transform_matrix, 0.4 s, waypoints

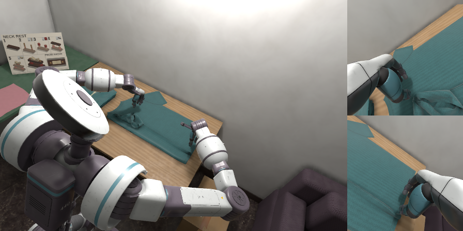R 733 -254 876, -18 0 -98, 98 1 -18, 36, tips 21 30 153, 30 86 155, 6 86 155. L 789 236 884, -16 1 -99, -99 4 16, 35, tips 21 -30 153, 30 -86 154, 5 -86 154. Base. Camera -182 -416 2027, 65 24 -72, 48 -86 15
right matrix: -0.009 0.983 -0.182 0.733 1.000 0.009 0.001 -0.254 0.002 -0.182 -0.983 0.876; gripper: 0.036; thumb: 0.021 0.030 0.153; index: 0.030 0.086 0.155; middle: 0.006 0.086 0.155
left matrix: -0.041 -0.986 -0.163 0.789 -0.999 0.041 0.005 0.236 0.001 0.163 -0.987 0.884; gripper: 0.035; thumb: 0.021 -0.030 0.153; index: 0.030 -0.086 0.154; middle: 0.005 -0.086 0.154
base: 0.000 0.000 0.000

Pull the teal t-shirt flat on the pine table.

right matrix: -0.009 0.983 -0.182 0.732 1.000 0.009 0.000 -0.254 0.002 -0.182 -0.983 0.876; index: 0.030 0.086 0.154
left matrix: -0.503 -0.863 -0.049 0.739 -0.864 0.501 0.037 0.224 -0.007 0.061 -0.998 0.882; middle: 0.006 -0.086 0.154
